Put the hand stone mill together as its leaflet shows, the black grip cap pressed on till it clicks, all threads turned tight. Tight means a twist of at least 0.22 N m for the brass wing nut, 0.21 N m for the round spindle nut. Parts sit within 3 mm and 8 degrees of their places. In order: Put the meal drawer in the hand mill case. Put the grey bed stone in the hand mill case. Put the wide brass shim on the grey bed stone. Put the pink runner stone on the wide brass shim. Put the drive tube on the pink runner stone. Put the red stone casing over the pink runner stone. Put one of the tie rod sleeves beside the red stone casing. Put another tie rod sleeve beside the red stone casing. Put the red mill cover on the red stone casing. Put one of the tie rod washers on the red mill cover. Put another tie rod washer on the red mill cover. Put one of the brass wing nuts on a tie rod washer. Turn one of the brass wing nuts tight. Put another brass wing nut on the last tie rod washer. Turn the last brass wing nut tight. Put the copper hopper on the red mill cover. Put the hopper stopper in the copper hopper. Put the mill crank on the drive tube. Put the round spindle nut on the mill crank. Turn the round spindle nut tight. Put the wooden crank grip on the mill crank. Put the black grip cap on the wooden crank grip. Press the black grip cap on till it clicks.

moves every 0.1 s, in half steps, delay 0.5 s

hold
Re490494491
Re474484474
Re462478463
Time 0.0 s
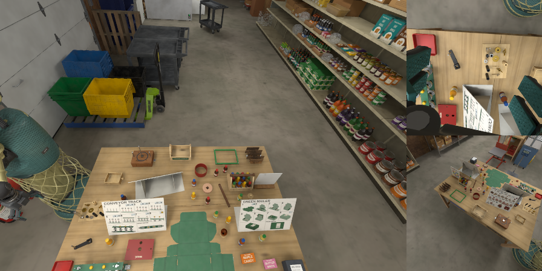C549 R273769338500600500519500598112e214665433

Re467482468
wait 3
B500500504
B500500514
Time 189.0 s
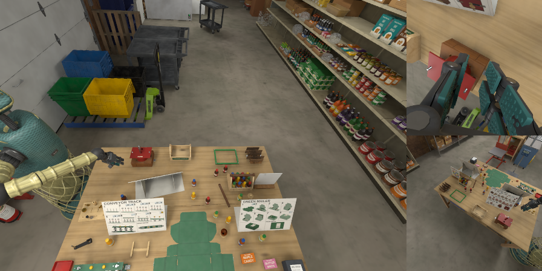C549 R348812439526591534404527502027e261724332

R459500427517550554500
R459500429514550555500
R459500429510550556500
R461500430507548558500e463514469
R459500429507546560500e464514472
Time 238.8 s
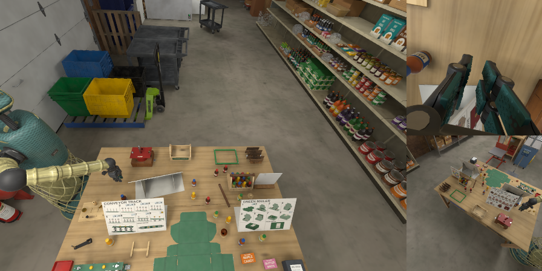C549 R344845422500600500498500600018e274718355

R446516424499444502500e439522426
R446516424499444502500e436522429
R449518427500446500500e436524436
R455522436500454500500e444524446
R468526456499468502500e466522464
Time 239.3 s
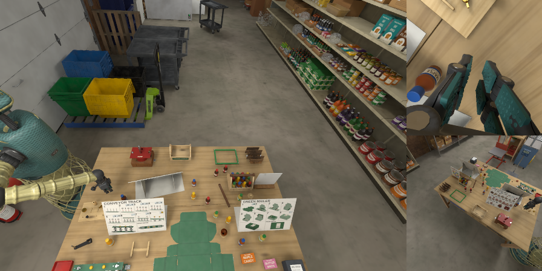C549 R329850400501600500447500585018e260723333

R481526476499482502500
R494516492498492499500
hold
hold
hold
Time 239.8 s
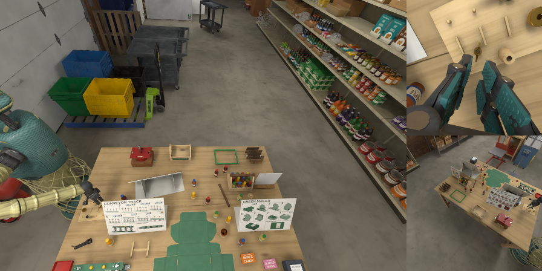C549 R315855381501600501414500551018e244729314

R500522500499500502500
R500546500
R500560500e524530502
R500558500e524534502
R498544501
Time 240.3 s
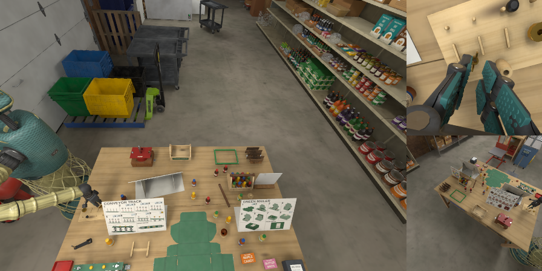C549 R314858379501600500411501546018e242731312

R499526502
R499510502
hold
hold
R500500500500500500482
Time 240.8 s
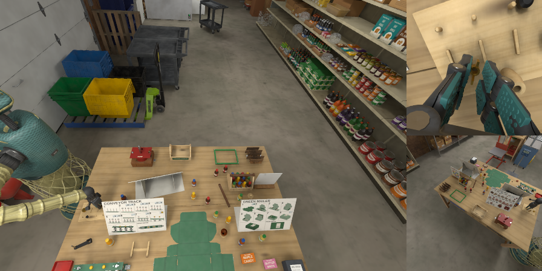C549 R314871378499600500411500546018e247737313

hold
hold
hold
hold
hold
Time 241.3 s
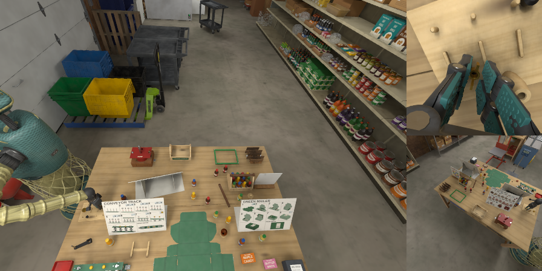C549 R314873379500600500411500546018e249739313

R499482502
R501458502500498500500
R503432511500496500500e476470496
R507416527500492500500e481464503
R515414552500484500500e501460521
R523420576500476500500e521460537
R530434597499470502500e544468551
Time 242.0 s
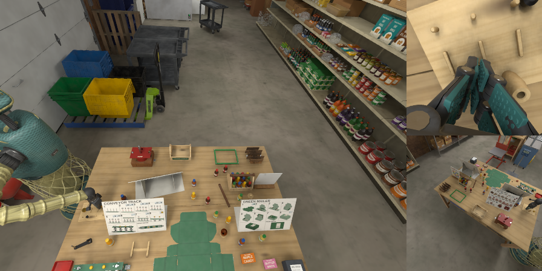C549 R314872379500600500411500546003e248738313

R532452606499468502500e558478561
R535468609500466500500e565486567
R535476611502466499500e565492569
R534478613502466499500e564496571
R534480613502464501500e562500572
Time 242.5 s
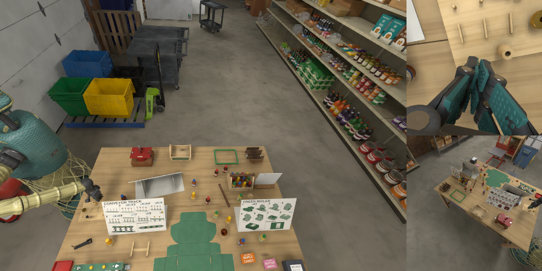C549 R318849392500600500405501532003e250726320

R536480613500464500500e562504577
R534480613501466498500e557506575
R534480613502466499500e554508576
R535480611502464501500e552510578
R534480613502464501500e549512581
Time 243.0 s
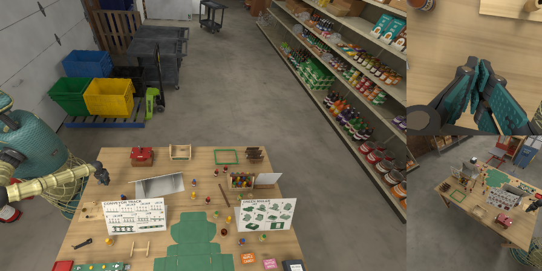C549 R326842418500600499400500504003e264724336

R534480613501466498500e546514585
R534480613501466498500e542516584
R534480613501464498500e540520585
R534480613502464499500e537522586
R533482608502466499500e533522587
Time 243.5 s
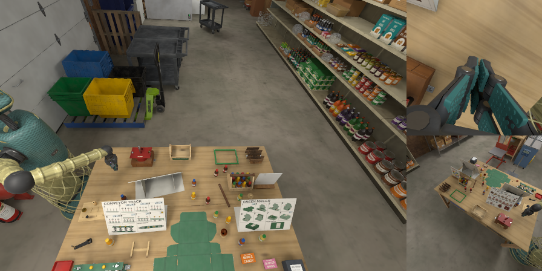C549 R335836449499600500404499471003e280725357

R528488596501470498500e528524580
R523500578501476498500
R514512547501486498500
R507520520501492498500
R502514507
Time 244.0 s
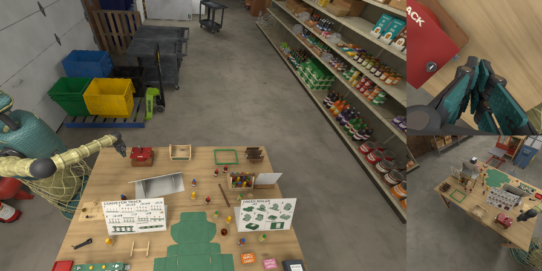C549 R345831479500600500419499441003e291730381

hold
hold
hold
R504502493
R511506489
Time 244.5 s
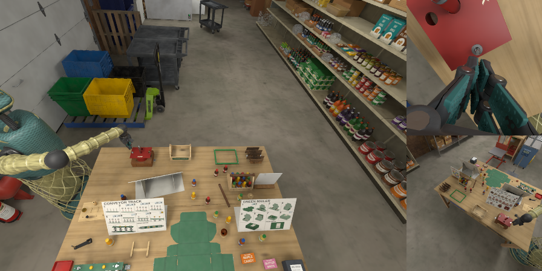C549 R350832497500600500432500427003e296736397

R514506485501502502500
R517506484
R514504485
R511504489
R508504494
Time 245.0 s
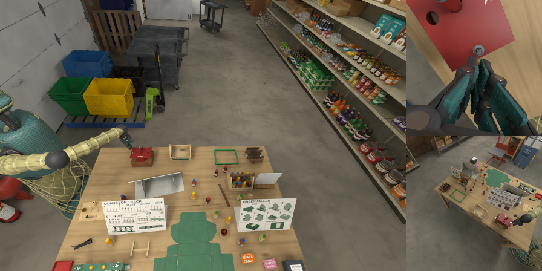C549 R351833496501600500432500426003e297736396

R503504497
R501506498
R500506500
R500506500
R500508500
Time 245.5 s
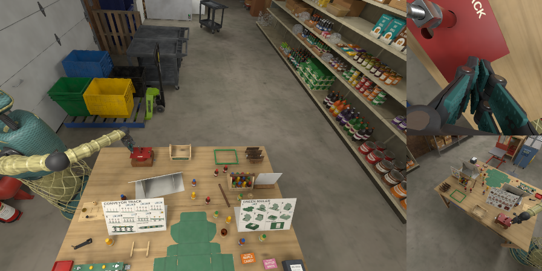C549 R354834493500600500432500427003e297738395

R500508500e502508499
R499506502e502510499
R500504500
hold
hold
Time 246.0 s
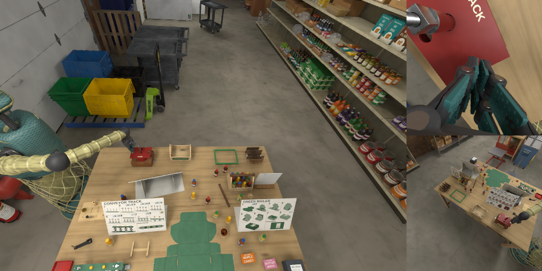C549 R355836492500600500432500427003e297739395

R498504499
R498510499
R500510500
R500508500498508499500
R500504500498544499500
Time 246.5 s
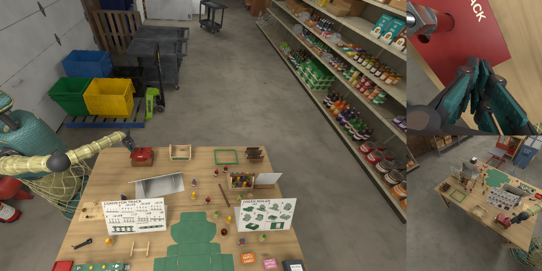C549 R355837492500600500432500427003e298740394

R501502498500582500500e494476513
R500502500498602499500
R501502498498598499514e492468523
R501502498500562500500
hold
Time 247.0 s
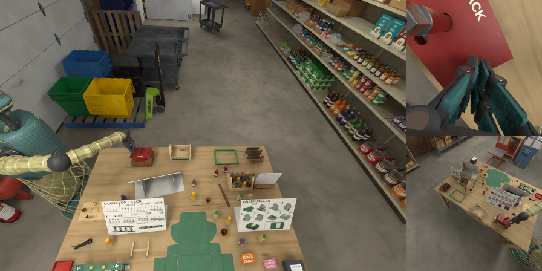C549 R355839492500600500422500437003e297739396

hold
R499496502
R499486502498500499500
R503476503498500499480
R526482513
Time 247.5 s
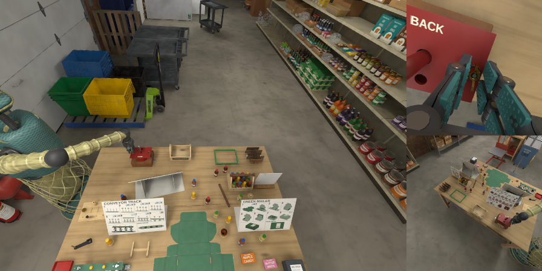C549 R355840492500600501400500497020e296734399

R544500520
R535516507
R513520483e506518487
R497510458
R491502448
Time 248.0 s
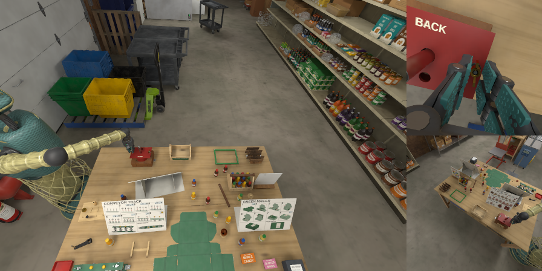C549 R357836493500600500400500497000e296732401

R487500457
R478502474
R462500486e491486473
R450498495
R453498506
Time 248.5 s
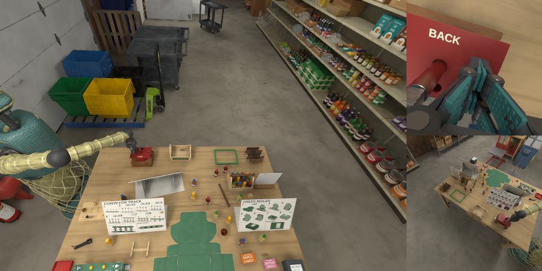C549 R361839487500600500400500497000e296735397

R467500524
R483500564
R494502594e515516570
R505500582e515522562
R519500544
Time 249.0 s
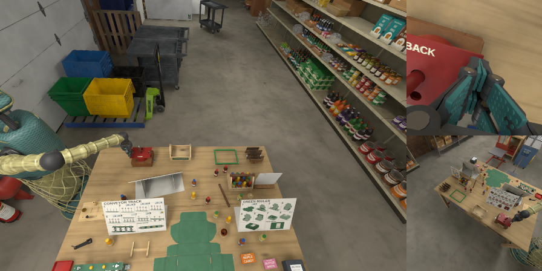C549 R351839484501600500400501497000e294731392

R540498515
R551500501
R550502492
R537504479
R516500438e497502450
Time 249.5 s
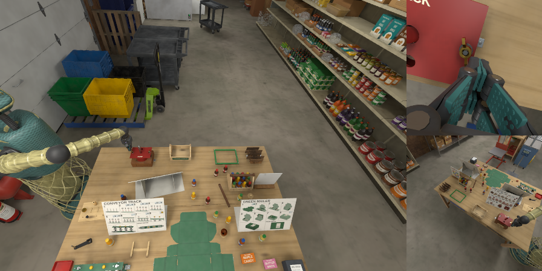C549 R351839501500600499400500497000e296733405

R502498405e490492421
R493498415
R481500456
R460502487
R446500500
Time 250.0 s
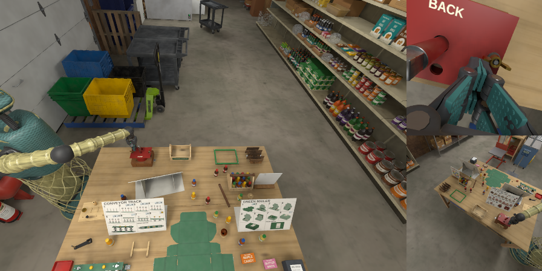C549 R360840496500600500400500497000e297737404

R452498508
R467498514e498494501
R486500513
R496502507
hold
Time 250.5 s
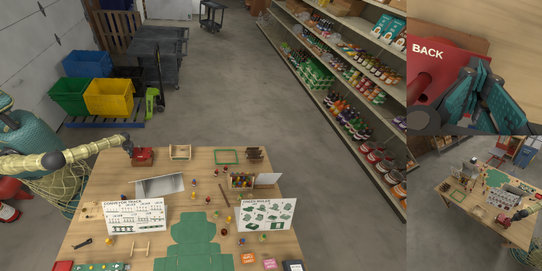C549 R355840484500600500400500497000e295733393

hold
R499500549
R499500591
R506500586e514518566
R518500548e511520536
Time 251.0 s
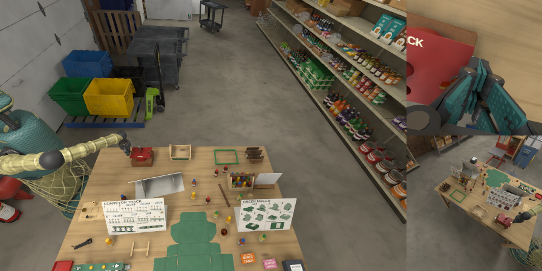C549 R349840486500600500400500497000e294731393

R538500514
R552500499
R550500492
R532502480
R514500438e497500450
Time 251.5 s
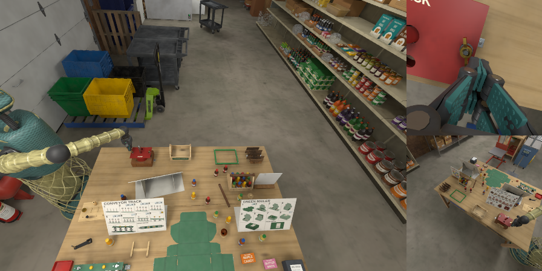C549 R351840501500600499400500497000e296734405

R505498404e490492421
R493500415
R478500457
R461500490
R448500501
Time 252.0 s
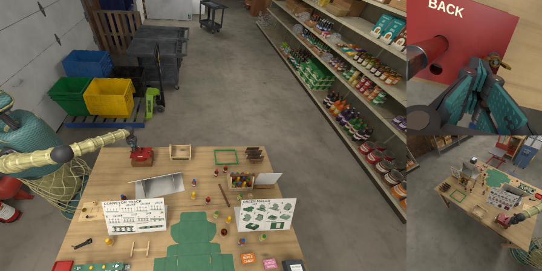C549 R360840498500600500400500497000e298737407

R452500508e492486492
R467498522
R484500562
R493500595e514510574
R505500584e515520562
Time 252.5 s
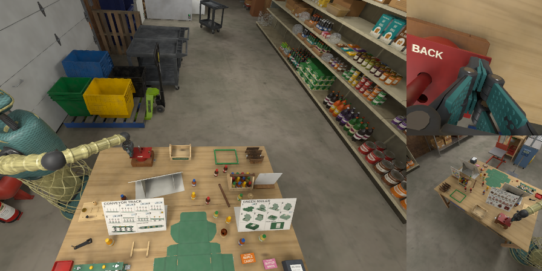C549 R355840484500600500400500497000e295733393

R519500544e511520538
R538500512
R551500501
R549502494
R538504481
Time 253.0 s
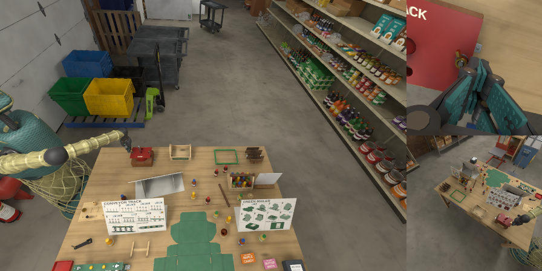C549 R349840499500600499400500497000e296733404

R518502439e497500450
R505496404e490490421
R493498415
R478500457
R460502487
